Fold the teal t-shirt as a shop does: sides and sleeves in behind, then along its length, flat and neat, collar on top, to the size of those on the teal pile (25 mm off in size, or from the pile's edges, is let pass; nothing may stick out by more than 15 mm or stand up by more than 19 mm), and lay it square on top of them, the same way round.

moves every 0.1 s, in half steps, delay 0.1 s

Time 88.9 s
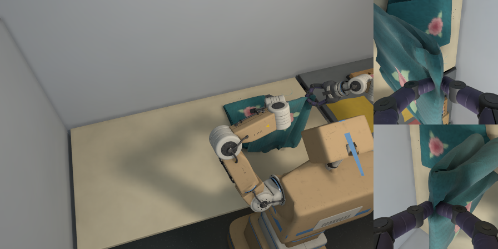C553 R629747469452577542524557422000t500490643i500507644e716706438 L585747456517577561476443579002t500511644i500492643e529708385

hold
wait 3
R501498498499500498500 L501498496498498501500
R501498496495502494500 L503498497493498502500
R503498497494504492500 L502498499490496505500
R502498499495504490500 L502498499489496507500e534484500
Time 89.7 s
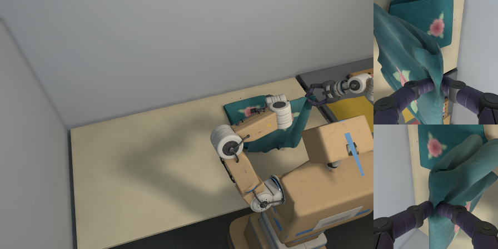C553 R629747469454579540524555420000t500490643i500507644e714705437 L586747456515580559476445580002t500511644i500492643e533706386

R502498499493504488500 L505496497488496507500
R501498496491504487500 L505496497486494506500e542482498
R501498496492504485500 L505498497485494508500e550480494
R503498497490504484500 L505498497485494508500
R503498497490506484500e457486477 L503498497483494507500e558486501
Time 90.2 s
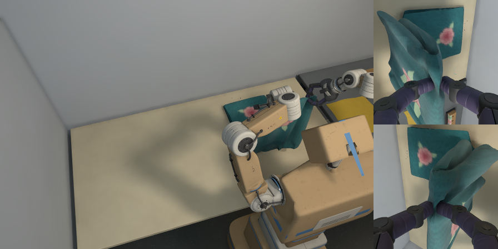C553 R630747469466587536528545415000t500491643i500507644e705702434 L586747455507587548476455586002t500511644i500492643e545701385

R502498499490506484500 L504498499483494509500
R502498499491506483500e451488469 L505498497483494509500e571488500
R502498499491506483500 L505498497483492509500
R503498497492506485500 L503498497484492510500
R503500497491504487500 L502500499485494508500
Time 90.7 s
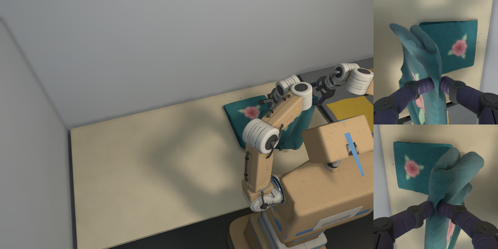C553 R631748468482594528529532410000t500491643i500507644e692699426 L587748455497594533474468591003t500511644i500492643e563699386

R502498499493504488500 L502498499486496506500e566512522
R501498498493504489500 L503498497488496505500
R501498498495504490500 L503500497e544512520
R501498496496502493500e456508493 L501500498497498503500e525510514
hold
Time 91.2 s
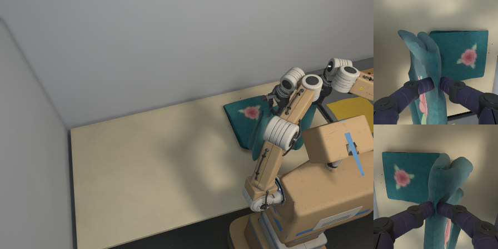C553 R632748468492597522528524407000t500491643i500507644e680700421 L588748455492597523472476593003t500511644i500492643e576702390

L501500498
hold
hold
hold
hold
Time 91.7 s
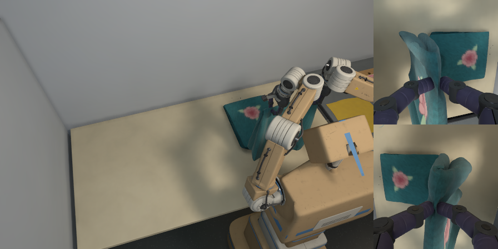C553 R632748468493597522528523407000t500491643i500507644e679700422 L588748455491597523472476593003t500511644i500492644e577702390

R501498498
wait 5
R504508499 L502508499
R506518500498500499500 L504518499498500499500
R505522504 L505522504
R505524504e520502518 L505522506e478502510
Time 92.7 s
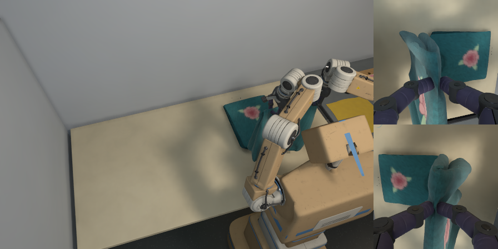C553 R633751469493598521528522407000t500491643i500507644e682700426 L588752456491597522472477593003t500511644i500492644e573702392

R505524506e521500515 L505524506e477500506
R503524505500500500500e516502515 L503524505e481502509
R500524508498500499500 L502522509499500498500e486502511
R498522512 L500522513e492504512
R497520518498500499500 L496522520498500499500e496508520
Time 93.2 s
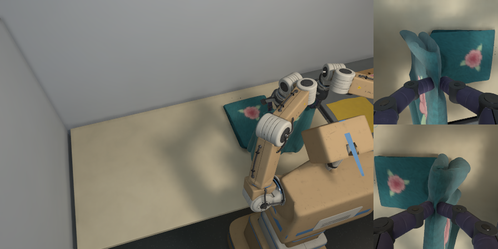C553 R633759472494598520528521406000t500491643i500507644e686701430 L589759459492598520472478593003t500511644i500492644e569702394

R495520524498500499500 L493520525498500499500
R493520531498500499500 L493518531498500499500
R492518535498500499500 L492518535498500499500
R491518537 L491518537498500499500
R491520537500500500500 L489518536i500533478
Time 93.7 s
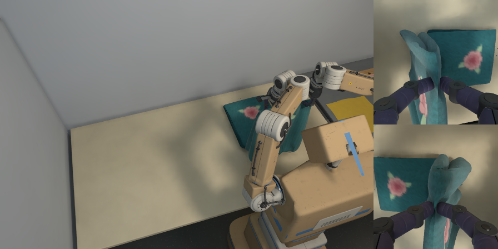C553 R631765481495598517528518406000t500491643i500507644e681704436 L587765468492598518472481594003t500511644i500492644e571706402

R489522536 L489518536502500499500
R488520534501498502500 L490520534
R490520534503498503500 L489522536504500499500
R489520536505500504500 L489522536504500499500
R489522536505500504500 L487520536504500499500
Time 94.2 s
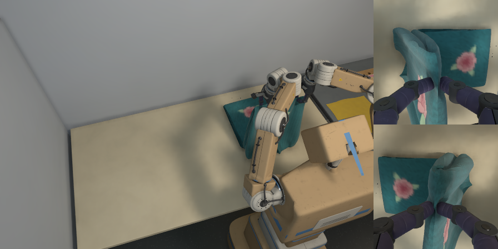C553 R628771492493598518529519406000t500491643i500507644e677709443 L584771479493598519472480594003t500511644i500492644e571711409

R490520534 L487520536506500500500
R488520534503500503500 L488520534506500500500
R488522534503500503500 L488520534504500499500
R488522534505500504500 L488520534504500499500
R488522534 L490520534506500500500
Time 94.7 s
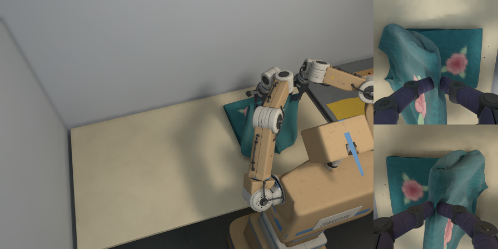C553 R624778502491597521528523407000t500491643i500507644e674714448 L580777489494597523472476593003t500511644i500492644e571717416

R489520530505500504500 L489522530506500500500
R489520528507498504500 L489522528507500498500
R492520527507498506500 L490520526509500498500
R493522525507500506500 L491520524510502501500
R493520523509500505500 L493520523510502501500
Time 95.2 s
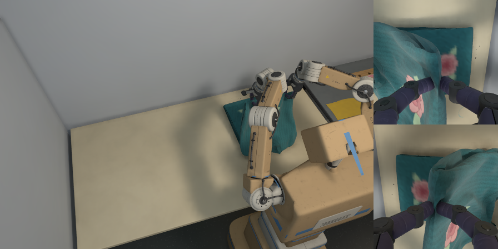C553 R621784511487596525528528408000t500491643i500507644e673719454 L578784498494596529473470592003t500511644i500492644e568722420

R491520522509498505500 L491518522509500498500
R492518520507498504500 L492518520509500498500
R492518519507500504500 L492516519508500500500
R495516517507500504500 L493516517506500500500
R495514515505500506500 L493514515506500500500
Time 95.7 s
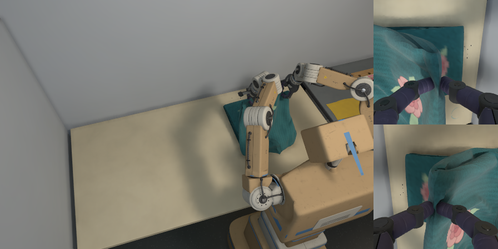C553 R619790517483594531528535410000t500491643i500507644e674723458 L575789505495593535473464589003t500511644i500492643e565725423

R496512513505500504500 L494514513506500500500
R497510510503498503500 L495510511506500500500
R499504504 L496504505
R500500500502500501500
hold
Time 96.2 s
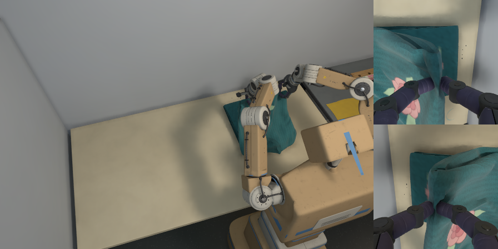C553 R618793520481592533527537411000t500491643i500507644e675725460 L574792508495592539473461588003t500511644i500492643e563726424

hold
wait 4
R499502502502500501500 L498504501502500499500
R495508509503500503500 L495510509504502499500
R493514515505500504500 L493514515506502500500
R495518517507498504500 L492516519508500500500e490528518
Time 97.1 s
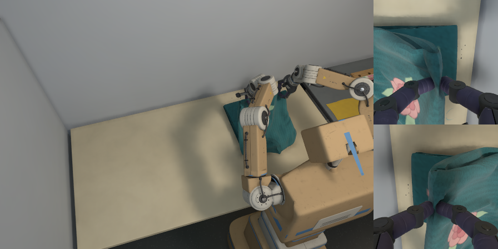C553 R617794522480592534527539412000t500491643i500507644e675726461 L574794510496591541474460588002t500511644i500492643e561728425

R494518521509498505500 L494518519508500500500e488534519
R493522523509498505500 L491520522510500501500
R493524525508498507500 L491524524513500500500
R492528527508500507500e501538525 L492528527513502500500
R489528528510500507500e499540525 L491528529513502500500
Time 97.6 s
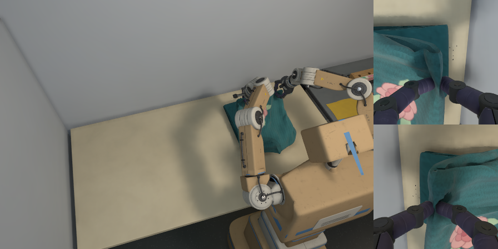C553 R615801529475588540526546415000t500491643i500507644e676732465 L572800517496587548474452584002t500511644i500492643e558735429

R491532531512498508500 L489530530513502500500
R491534531512496508500 L487532529515502500500
R489536530514496508500 L488536532517502499500i500532479e480546517
R488536532514496508500 L488538532517504499500e480548517
R488536532514496510500 L486536531517504499500e481544513
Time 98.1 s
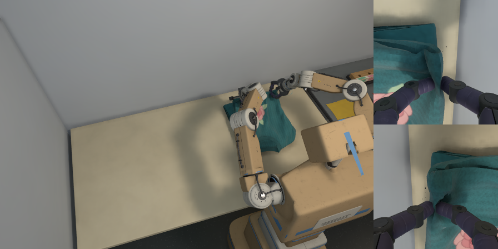C553 R612811538468581548525556421000t500491643i500507644e677741471 L569810526497581559476442578002t500511644i500492643e553744433

R489536530514496510500 L487534529517504499500e487544515
R491538531514496510500e502556520 L489536530515504500500e492550512
R491534531512496508500e501558517 L489534530515502500500e497554511
R491532529512498508500 L491534529515502498500e495556511
R491532529512498508500 L489532528515502498500
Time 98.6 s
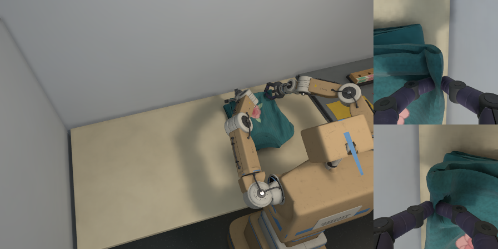C553 R609821548460573556522567429000t500491643i500507643e678754475 L566820536499572569478432570002t500511644i500493643e550756435

R490530526510496507500 L490530526515502500500
R493528525511498505500 L493526525512502502500
R494522521511498505500 L494522521510502501500
R492520519509498505500e488552498 L492520519510502501500
R495518517507500504500e486554498 L493518517510502501500
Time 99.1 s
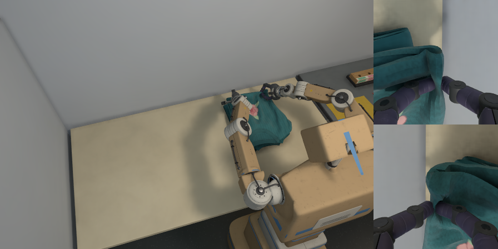C553 R606829556455565561520574436000t500490643i500507643e676765476 L563828544501565576480425564002t500511644i500493643e553767437

R498516514505500504500 L494516513
R497512510506498502500 L497512510506500500500
R499504504506500502500 L499504502
hold
L498496493
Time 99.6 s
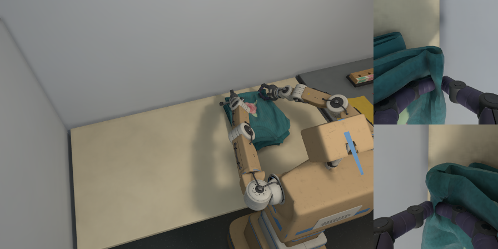C553 R605833560454562563519577439000t500490643i500507643e674771475 L562832548501561579480423560002t500512644i500493643e557774437

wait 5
R502496494
hold
hold
hold
hold
R503486489496500499500 L501488484498500501500
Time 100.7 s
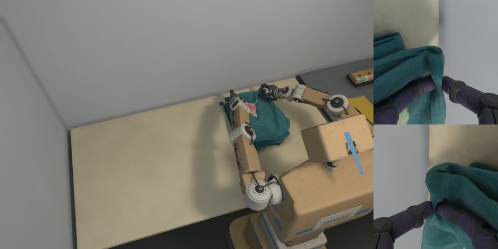C553 R605833559454562564518577439000t500490643i500507643e674771475 L562832548501561579480422560002t500512644i500493643e558774437

R506476481495500496500 L502480473496500501500
R507470477495500496500 L503474468494498500500
R507468475493502496500 L504470466492498500500e476470497
R511466472493502496500 L505468464490500499500
R509462469491502495500 L505466462488500498500
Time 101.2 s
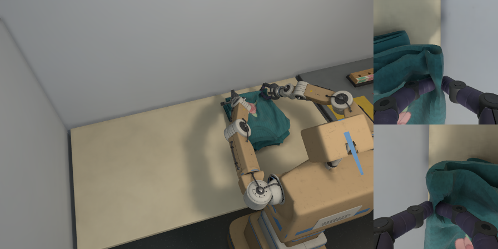C553 R606827555456566561520573435000t500490643i500507643e678762476 L563827542500565576480426564002t500512644i500493643e549763436

R510460467491502495500 L508464461488498498500
R511460464490502493500 L510462461487498500500
R512454462490502493500 L510458459487498500500
R512452460489502495500 L511456455485498500500
R513452456488502492500 L514452454485498500500
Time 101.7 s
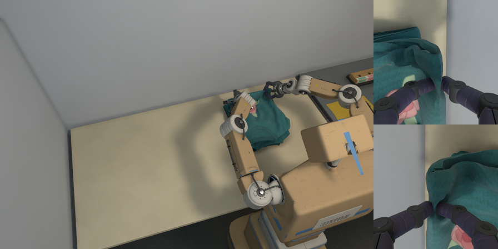C553 R609817546461573556522567429000t500491643i500507643e681751475 L565818532499573568479433571002t500511644i500493643e545751433

R512452453488504492500 L514452454485496500500
R512448452488504492500 L514448452484496497500
R513448450486502492500 L513446450484496499500
R514446448486502492500 L514444448484496499500
R514444446488502492500 L516444446485498500500
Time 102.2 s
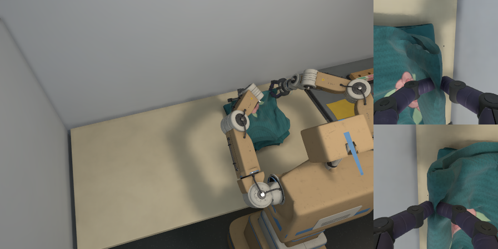C553 R613804534467581548524557421000t500491643i500507644e683739471 L569804520498581558476443579002t500511644i500493643e546740429

R514444446489502495500 L516442446488500498500
R514444446490500497500 L516444446490500497500
R515442444492500498500 L515442444492498498500
R517442444492500498500 L515442444492498498500
R515442444492500498500 L515442444492500498500e506460475
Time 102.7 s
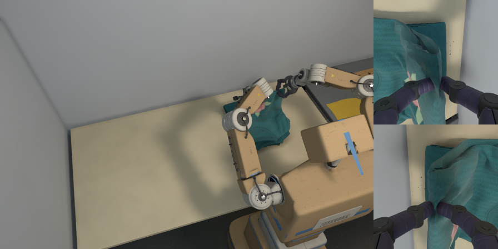C553 R617789519470586542525550417000t500491643i500507644e687728466 L573789506498586552475450583002t500511644i500492643e545729423

R514442446492500498500e503456468 L517442444492500498500e512454468
R514442446492500498500e503452461 L517442444492500498500e515452463
R515442444492500498500e506454460 L517442444492500498500e516452461
R516442446496498499500e513458462 L514442446497502497500e506458460
R516444448499498502500e521466466 L514442448501502496500
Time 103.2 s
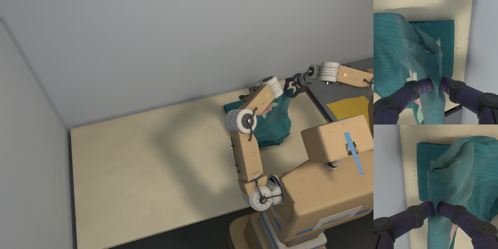C553 R621774505472588537526545414000t500491643i500507644e691716456 L577774491500588547474455585002t500511644i500492643e547715412

R513444450499498504500 L513442450501502496500e496468459
R512442452499498504500e521472466 L513444450501502496500e499468456
R514446452501498502500e520470462 L512448452501502496500
R514452452501498502500e519476464 L514452452501502496500
R514458454 L514456454503502497500
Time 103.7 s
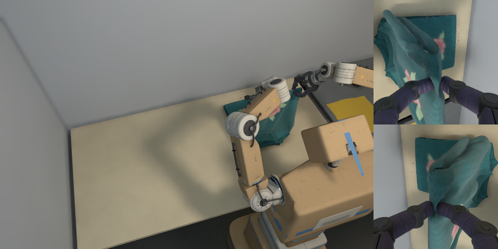C553 R625759492468587538526547415000t500491643i500507644e699708446 L581760478504587549474454585002t500511644i500492643e545707400

R513462456501498504500 L512462453503502497500
R511466455502498507500 L512466453506504495500
R511472455504496507500 L511472455507504496500
R511476455505496506500 L509476457507504496500
R513478458505496506500 L509478457505502497500
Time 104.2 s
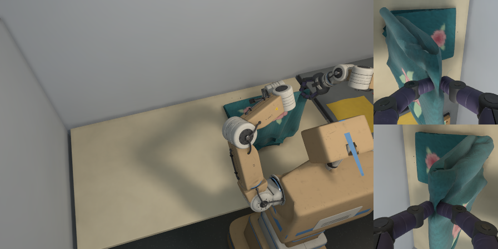C553 R628751481463584539526550417000t500491643i500507643e707706441 L584751467508584554475450583002t500511644i500492643e540705391

R510480461502498507500 L508482459505502497500
R508484465502498507500 L509484463505504497500
R508486467503498505500 L507486469505504497500
R508488473501498502500 L506488473505502497500
R505492483 L505492483
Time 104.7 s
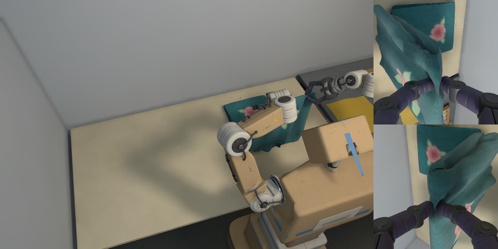C553 R631747471457580541524554420000t500491643i500507643e713705438 L587747457512581558476446580002t500511644i500493643e535705385

R502496492500498500500 L502496492
hold
hold
hold
hold
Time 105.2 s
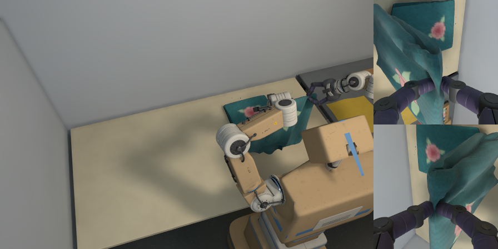C553 R631746470457580541525554420000t500491643i500507643e713705438 L587747456512580558476445580002t500511644i500493643e535705385

L501498496
L503498497
hold
hold
hold
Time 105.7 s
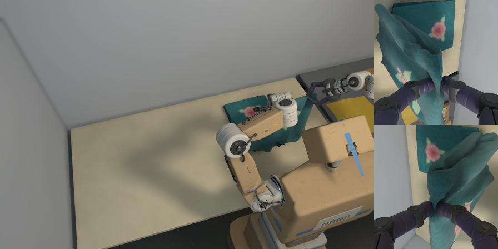C553 R631746470457580541525554420000t500491643i500507643e713705438 L587747456512580558476445580002t500511644i500493643e535705385

hold
B500506500
B499515500
B498524499
B498532499
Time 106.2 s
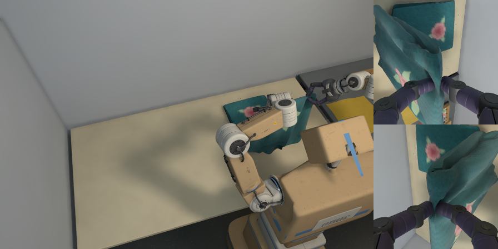C553 R628746469457580541525554420000t500491643i500507643e708705436 L584747455512580558476445580002t500511644i500493643e530705383

B497541499
R497498497 B497547499
B497555499
B496560498
B496565498
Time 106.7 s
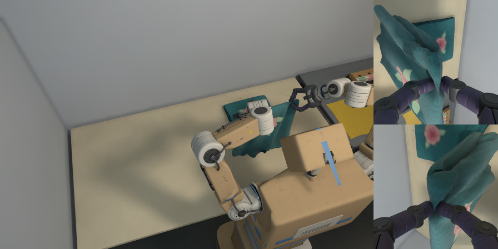C553 R604746460457580541525554420000t500491643i500507643e683705426 L560747446512580558476445580002t500511644i500493643e504705374

B496566499
B495568499
B495567498
B496566498
B496565499
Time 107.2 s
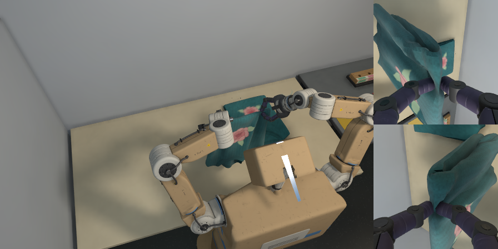C553 R571746447457580541524554419000t500491643i500507643e649705413 L527747433513580558477445580002t500511644i500493643e471705362

B496560499
B497555498
B497549499
B497541499
B498532499
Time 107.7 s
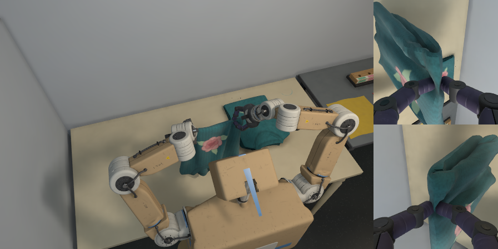C553 R542746437458581541524554419000t500491643i500507643e623705403 L498747423513580558477445581002t500511644i500493643e444705352

B498525499
B499516500
hold
hold
hold
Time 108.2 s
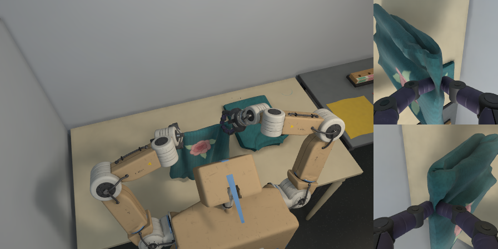C553 R533746433458581542524554419000t500491643i500507643e616705400 L489747420514580558477445581002t500511644i500493643e437704350

hold
hold
hold
R501498498
hold
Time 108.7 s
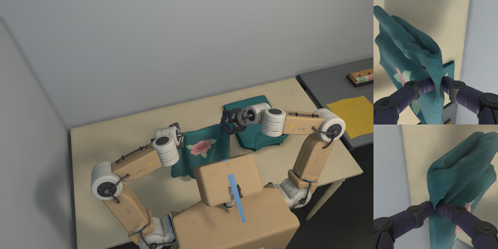C553 R534746434458580541524554419000t500491643i500507643e616705400 L490747420513580558477445581002t500511644i500493643e437705350

hold
hold
hold
hold
hold
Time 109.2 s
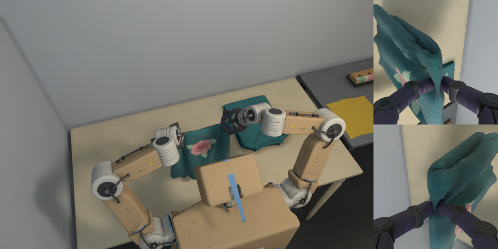C553 R534746434458581541524554419000t500491643i500507643e616705400 L490747420513580558477445581002t500511644i500493643e437705350

hold
hold
hold
hold
hold
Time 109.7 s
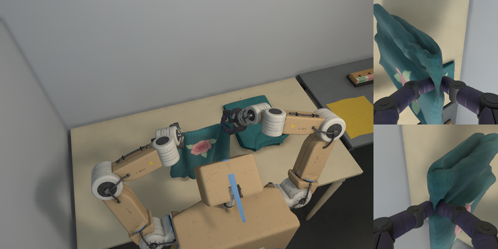C553 R534746434458580541524554419000t500491643i500507643e616705400 L490747420513580558477445581002t500511644i500493643e437705350

hold
hold
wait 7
R499498498500498500500 L499498496498498499500
R496498499500496500500 L500498492497494497500
R496498501502494501500 L499498489497492497500
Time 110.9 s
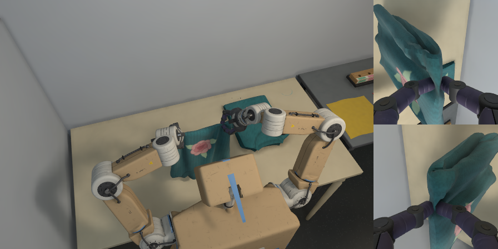C553 R534747434457581541525554420000t500491643i500507643e616706400 L490747420513581557475447581002t500511644i500493643e437704350

R496500501502492501500 L499500489497492497500
R494500500502490501500 L499500489495490496500
R493500502500490500500 L499500487493488496500
R493498504500488500500 L502498486491488495500
R493500504502488501500 L502498486491488495500e515492492
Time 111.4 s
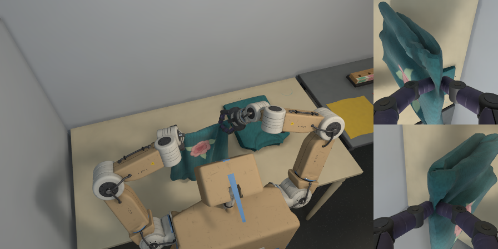C553 R532747435454580537532555423000t500491643i500507643e616707403 L490747417511584554466452581002t500511644i500492643e439704350

R495500505502488501500 L502500486491486495500e516490486
R496500505502486501500 L504500487491484495500e519492493
R498500508502484499500 L506498487491484495500
R497500510501484496500 L508498488489482495500
R497500512501484496500 L512500487487482494500e529490500
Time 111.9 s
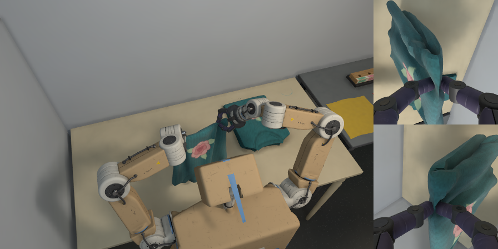C553 R530748437450581532543555428000t500491643i500507643e617709406 L491748414507588547452461579002t500511644i500492643e444701348

R495500511501484496500 L514500487487482494500e533490495
R495500511502484494500 L514500487487482494500e534492499
R495500511502482492500 L514500487485480494500e533492501
R494500513504482495500 L514498487486480492500e532492499
R494500513504482495500 L514498487486478492500e529496502
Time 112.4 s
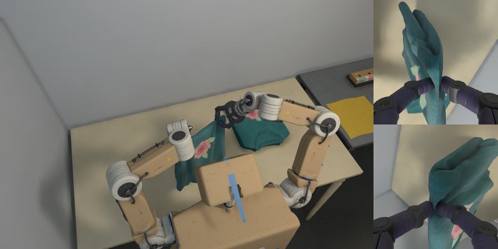C553 R529749441450583525557553437000t500491643i500507643e614709408 L495749411505593537436475573002t500511644i500492643e453699347

R493500510504480495500 L516500486486478492500e524500509
R491500510504480495500 L516500486486478490500e523500507
R489500509504480495500 L516500488486478490500e520500504
R489500509504480493500 L516500488486478490500e519500507
R489500509504480493500 L518500486487478488500e513502514
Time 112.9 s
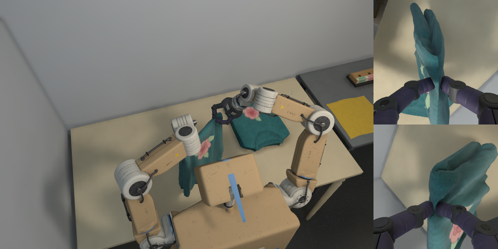C553 R527750445451585518571551451000t500491643i500507643e609709409 L499749408507597525421490560002t500511644i500492643e459698348

R490500507504480495500 L518502488487478488500e509504513
R488500507505480495500 L520502489487476486500e506502510
R488498507505480495500 L520500489487476486500e503504513
R488498505505480495500 L520500489487478486500e496506520
R486500504505480495500 L519500491489478487500e493504519
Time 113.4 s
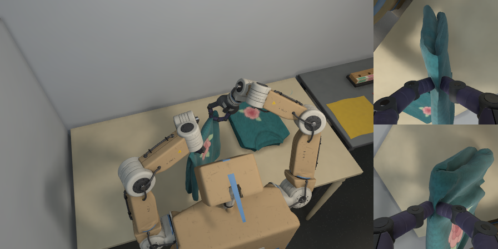C553 R524750447452587512581549468000t500491643i500507643e603708408 L505750405514598516409506542002t500511644i500492643e460700351

R487500503505480495500 L519500491489476487500e489504516
R487500503505480495500 L519500491490478485500
R487498503507480496500 L521500491492478485500
R487500501507482498500 L521500493492478485500
R490500499505482497500 L523500494492480485500
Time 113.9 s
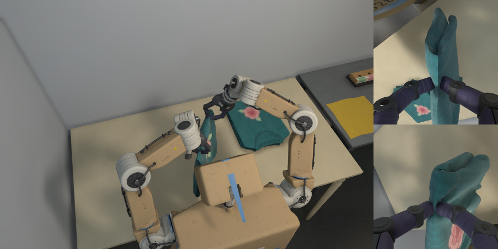C553 R520751448454588508587547486000t500491643i500507643e597708408 L511751404524596511404521520002t500511644i500492643e456702356

R490498499505482497500 L521500493491480487500
R488498499507482498500 L520498495493480488500
R488498497507482498500 L520498495496480486500e478510512
R490498497505484497500 L518500495496482486500e476510510
R489498495505486497500 L518500495496482486500
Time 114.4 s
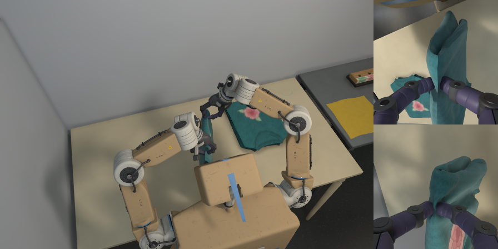C553 R517751449455589505589545503000t500491643i500507643e592708407 L517751403533594511406533501002t500511644i500492643e451704361

R491498495504486499500 L518500497495484488500
R493498496504486499500 L517498499494484490500
R493500496504488499500 L517498499494486490500
R493498494504488499500 L518498497496486491500
R495498495504488501500 L515498498496488491500
